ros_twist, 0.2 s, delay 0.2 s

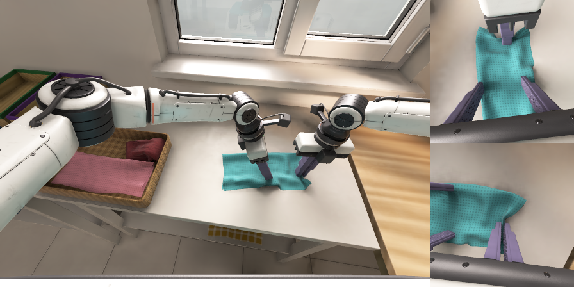R 434 -279 776, 0 2 -100, -5 -100 -2, 6. L 461 -166 785, -1 -41 -91, -100 0 0, 84. Base. Head 0 52. Camera 145 0 1297, 61 0 -79, 0 -100 0

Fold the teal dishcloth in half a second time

right_twist: {linear: {x: 0.005, y: 0.076, z: 0.162}, angular: {x: -0.03, y: 0.01, z: 0.05}}
right_gripper: {position: 0.005}
left_twist: {linear: {x: 0.000, y: 0.015, z: 0.019}, angular: {x: 0.00, y: 0.00, z: 0.00}}
left_gripper: {position: 0.084}
cmd_vel: {linear: {x: 0.000, y: 0.000}, angular: {z: 0.00}}
head: {pan: 0.00, tilt: 0.00}
